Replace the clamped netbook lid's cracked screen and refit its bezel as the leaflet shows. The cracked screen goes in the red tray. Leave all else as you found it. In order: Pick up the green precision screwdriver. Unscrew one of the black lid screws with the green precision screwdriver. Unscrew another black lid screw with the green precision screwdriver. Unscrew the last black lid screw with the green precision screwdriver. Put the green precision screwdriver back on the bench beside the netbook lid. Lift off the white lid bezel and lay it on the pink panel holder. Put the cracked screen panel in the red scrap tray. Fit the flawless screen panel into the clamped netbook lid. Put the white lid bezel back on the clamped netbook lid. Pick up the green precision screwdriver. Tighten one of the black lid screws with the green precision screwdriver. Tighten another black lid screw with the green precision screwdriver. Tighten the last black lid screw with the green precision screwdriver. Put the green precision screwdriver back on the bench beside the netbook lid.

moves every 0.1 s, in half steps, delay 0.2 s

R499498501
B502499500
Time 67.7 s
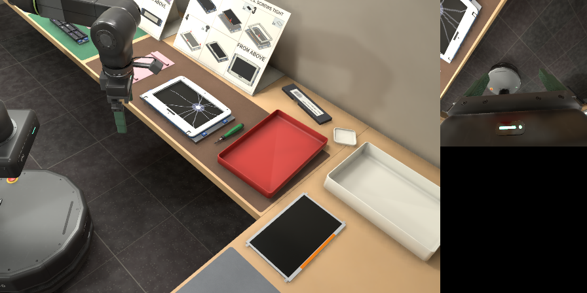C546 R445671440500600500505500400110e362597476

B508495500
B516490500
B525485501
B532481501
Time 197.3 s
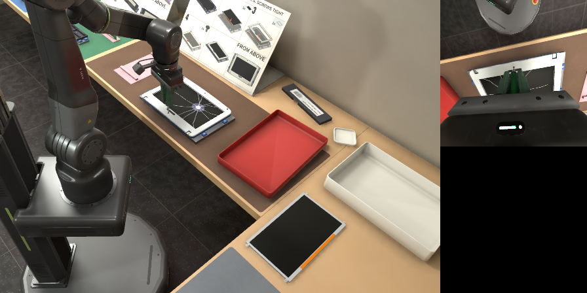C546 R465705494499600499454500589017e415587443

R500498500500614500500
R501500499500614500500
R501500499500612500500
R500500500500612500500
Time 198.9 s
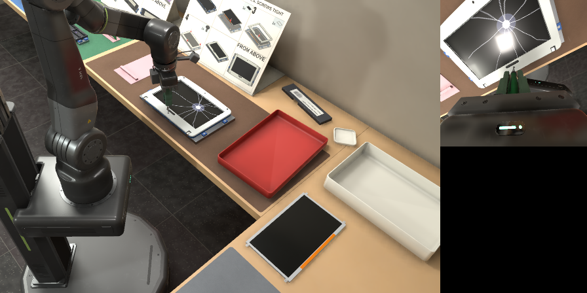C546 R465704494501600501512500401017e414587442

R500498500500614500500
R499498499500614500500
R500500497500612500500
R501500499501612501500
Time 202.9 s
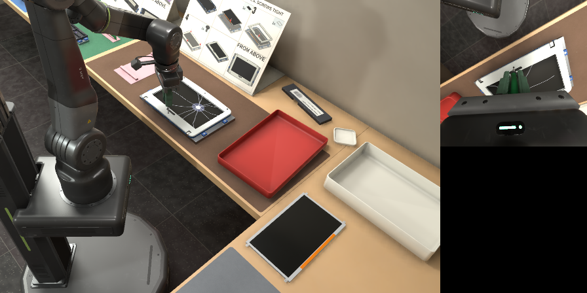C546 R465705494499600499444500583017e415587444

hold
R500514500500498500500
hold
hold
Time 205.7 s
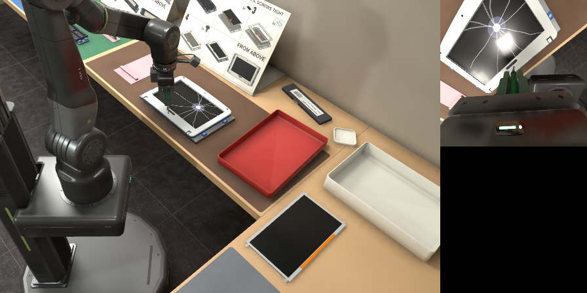C546 R465704494502600500489500401017e414587442

R501500499501614501500
R501500499500614500500
R499500499500614500500
R499500499500612500500
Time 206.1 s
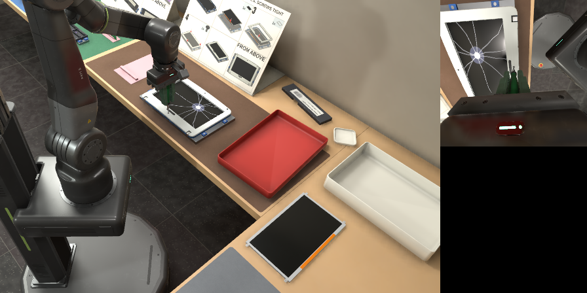C546 R465704494501600499417500445017e415587443

R501500499500606500500
R501506499500574500500
R499512499500536500500
R499510499500512500500
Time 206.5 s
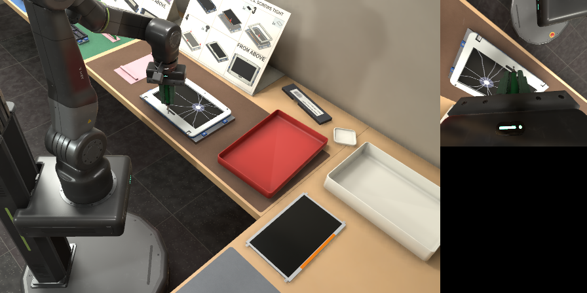C546 R465705494500600499403500522017e415587444

hold
hold
hold
R500512500500450500500
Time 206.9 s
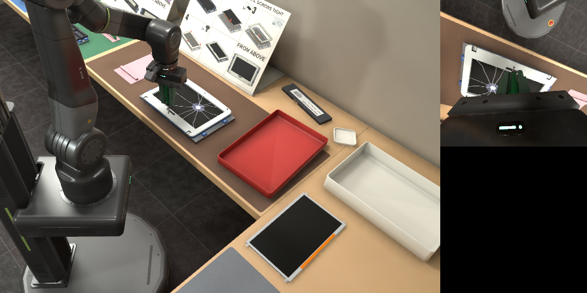C546 R465705494500600499405500532017e415587444

R500512500500400500500
R500512500500384500500
R500512500500382500500
R500512500500380500500
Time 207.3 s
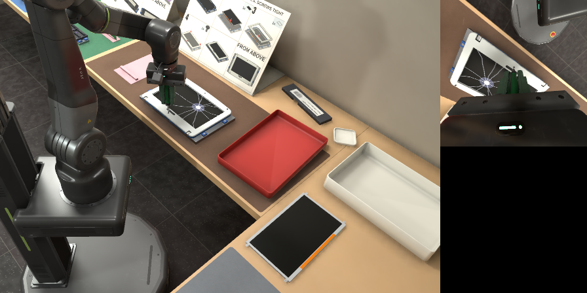C546 R465705494501600499401501485017e415587444

R499512499500380500500
R499512499500382500500
R500512500499382501500
R501512499497382500500
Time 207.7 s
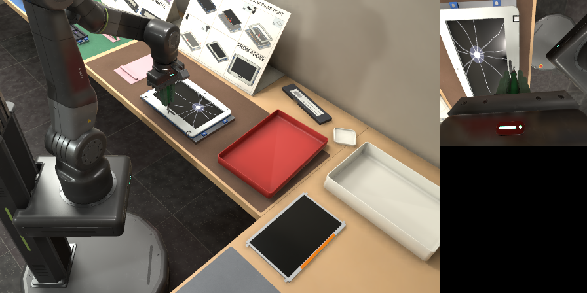C546 R465705494502600500450501413017e414587443

R500512497499380499500
R500512497500380500500
R501512499500382500500
R501512499499382499500
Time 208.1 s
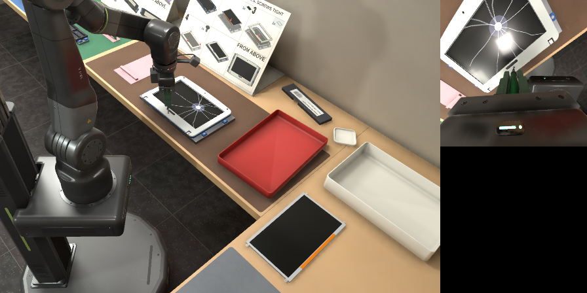C546 R465705494502600501537501407017e414587443

R501512499500382497500
R501512499499382499500
R501512499499380499500
R501512499501380499500
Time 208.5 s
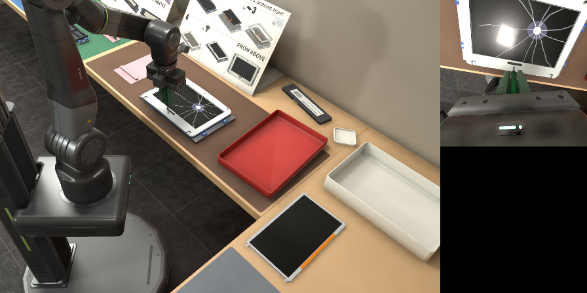C546 R465705494500600502596500470017e414587443

R501512499501382499500
R501512499500382497500
R501512499499380499500
R501512499500380500500
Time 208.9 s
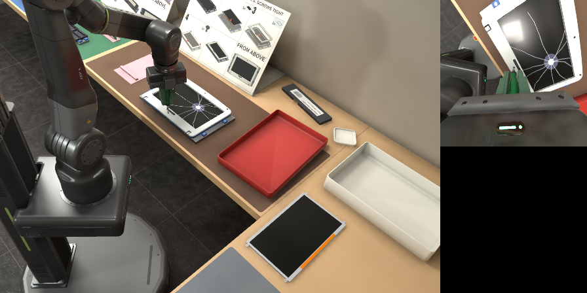C546 R465705494499600502588500547017e415587443

R501512499500382500500
R501512499501382499500
R501512499501382499500
R500512500500382500500
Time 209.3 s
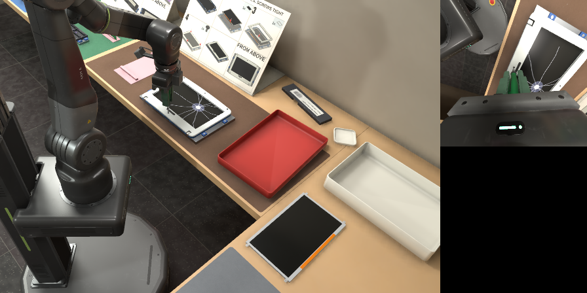C546 R465705493499600500519500598017e415587443

R501512501500388500500
R500512500500430500500
R500512500
R500512500501494501500
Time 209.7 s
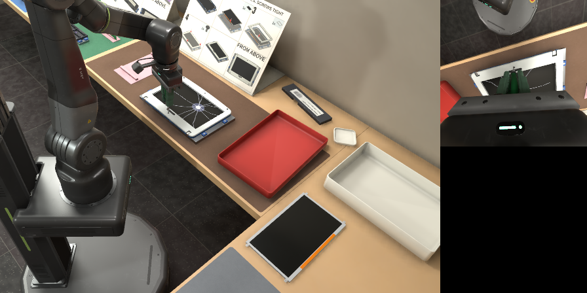C546 R465705493499600499432500574017e415587444

hold
hold
hold
R500504500500504500500
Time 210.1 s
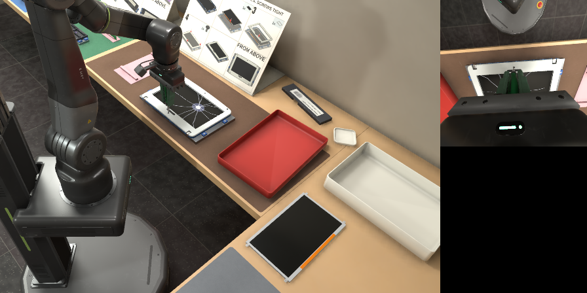C546 R465705493499600499429500570017e415587444

R500496500500518500500
R500494500500556500500
R499496499500594500500
R499500499500610500500
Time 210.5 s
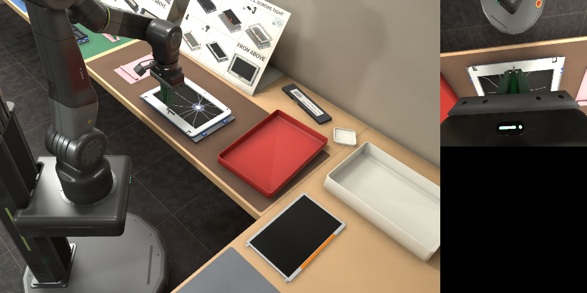C546 R465704494499600499438500579017e415587443

R500500500500612500500
R500500500500612500500
R500500500500614500500
R500500500500614500500
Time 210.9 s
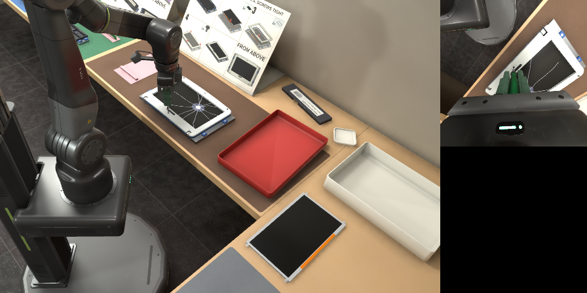C546 R465704494499600500517500599017e415587443

R501500499500614500500
R500500497500614500500
R499498499500614500500
R500498500500612500500
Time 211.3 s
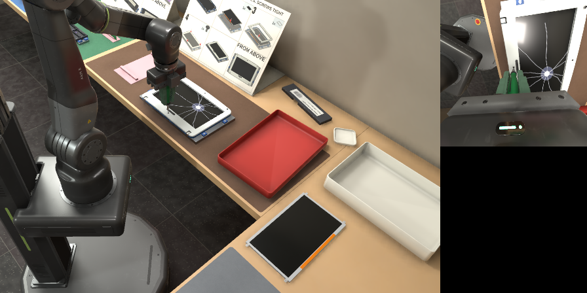C546 R465704494499600501587500549017e414587442

R500500500500612500500
R500502500501614501500
R500500500501614501500
R501500499500614500500
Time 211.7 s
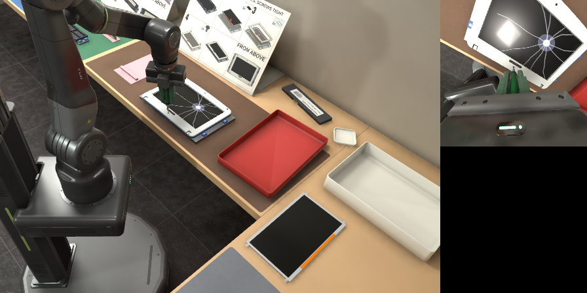C546 R465704494501600501597500476017e414587442

R500500497500614500500
R499500499500614500500
R500500500500614500500
R501500499501612501500
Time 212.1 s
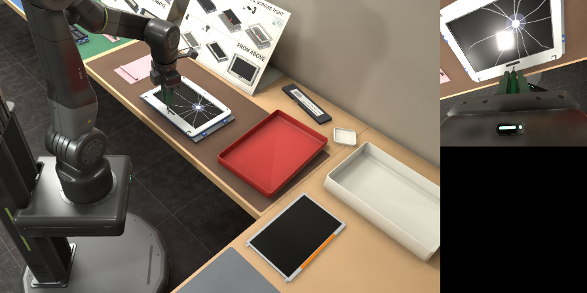C546 R465704494502600501533500405017e414587442

R501500499501612501500
R500498497500614500500
R500498497500614500500
R500500500500614500500
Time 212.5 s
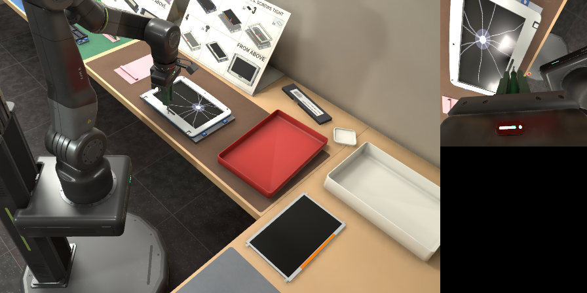C546 R465704494501600500448500414017e414587443

R500500500500614500500
R499500499500612500500
R500500497500606500500
R501508499500574500500
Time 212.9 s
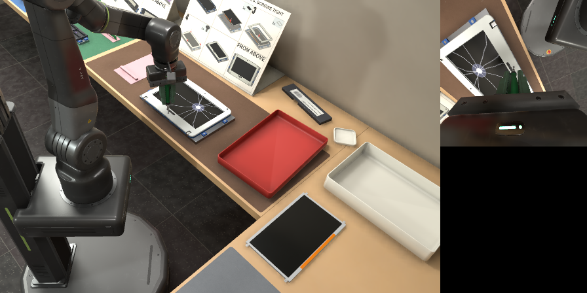C546 R465704494500600499401500485017e415587443

R500514500500536500500
R499510499500512500500
hold
R500512500500500500500
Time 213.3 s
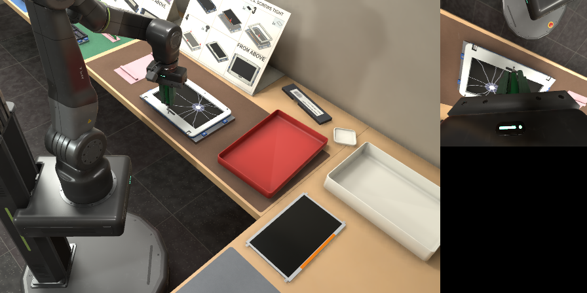C546 R465705493500600499405500531017e415587444

hold
hold
hold
R500512500501448501500
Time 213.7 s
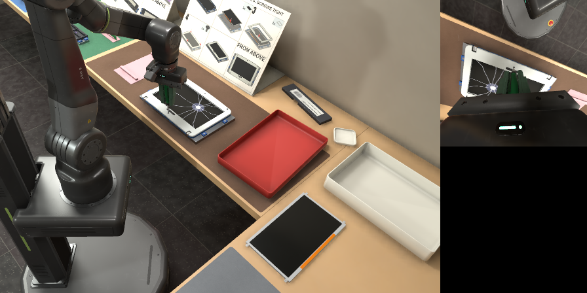C546 R465705493500600499405500532017e415587444

R500512500500400500500
R500512500500384500500
R500512500500382500500
R500512500500382500500
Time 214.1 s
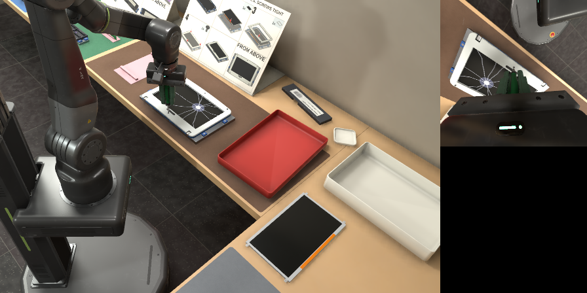C546 R465705494501600499401501485017e415587444

R500512500500380500500
R500512500500380500500
R500512500500382500500
R500512500500382500500
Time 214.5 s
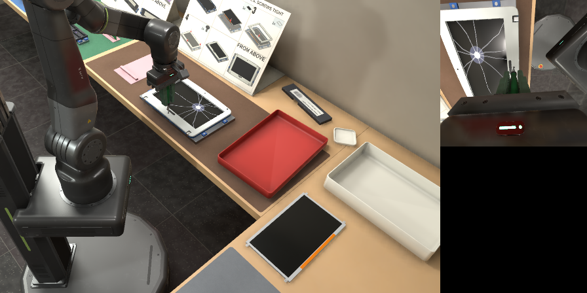C546 R465705494502600500450501413017e414587443

R500512500500380500500
R500512500500380500500
R500512500499382499500
R500512500499382499500
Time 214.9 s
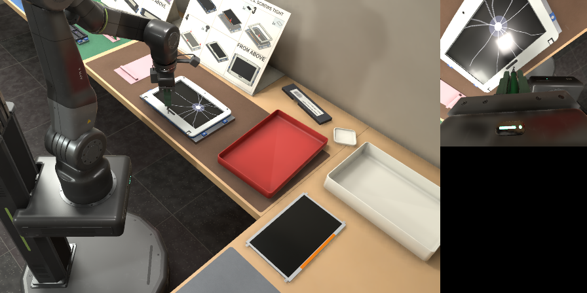C546 R465705494501600501537501407017e414587443

R500512500500380500500
R501512499500380500500
R501512499500382500500
R501512499501382499500
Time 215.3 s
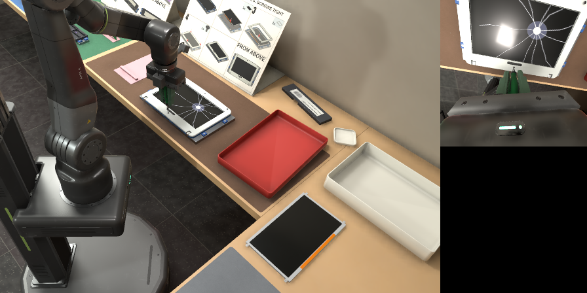C546 R465705494500600501596500471017e414587443

R501512499501382499500
R500512500500382497500
R500512500499380499500
R501512499500380500500
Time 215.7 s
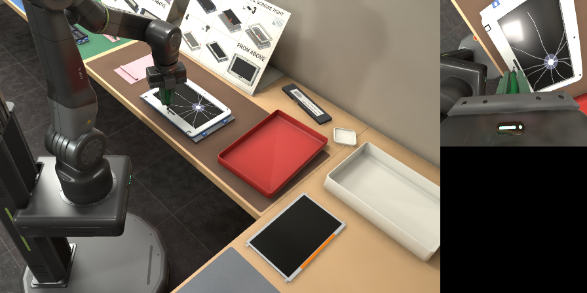C546 R465705494499600502588500547017e415587443

R501512499501382501500
R501512499501382499500
R500512500501382499500
R500512500500380500500
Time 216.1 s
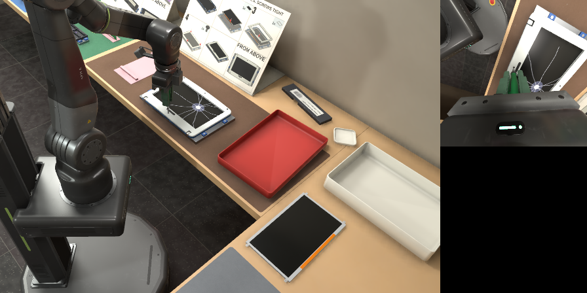C546 R465705493498600500508500600017e415587443

R500512500500388500500
R500512500500432500500
R500512500501476501500
hold
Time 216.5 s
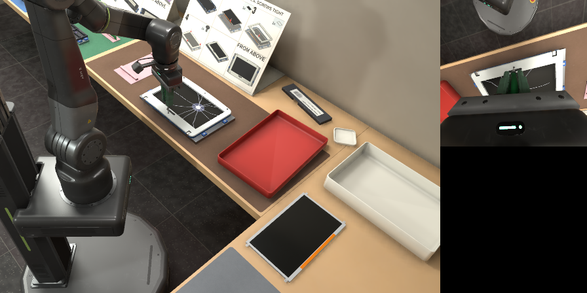C546 R465705493500600499432501574017e415587444

hold
R500504500500504500500
R500496500500516500500
R500494500500554500500
